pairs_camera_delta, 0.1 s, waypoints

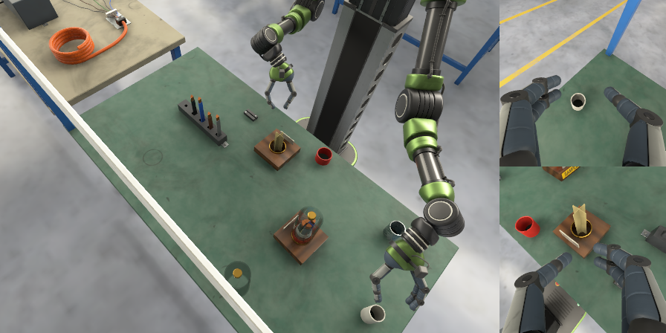R 112 -234 1181, -4 96 29, -100 -4 -2, 31, tips 0 -25 145, 12 24 147, -12 24 146. L 363 331 776, -11 98 17, -99 -12 5, 64, tips 0 41 145, 12 -40 146, -12 -40 146. Base. Camera 1039, 3 -51 -86

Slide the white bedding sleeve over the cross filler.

R: position x=-1 y=+15 z=+25 grip=-1 index index_x=+0 index_y=+0 index_z=+0 middle middle_x=+0 middle_y=-1 middle_z=+0 | L: position x=-1 y=+15 z=+25 rotation rx=-0.3 ry=+0.2 rz=-0.1 grip=+1 thumb thumb_x=+0 thumb_y=+0 thumb_z=+0 index index_x=+0 index_y=+0 index_z=+0 middle middle_x=+0 middle_y=+0 middle_z=+0 | base forward=+0 left=-1 turn_left=+0.0
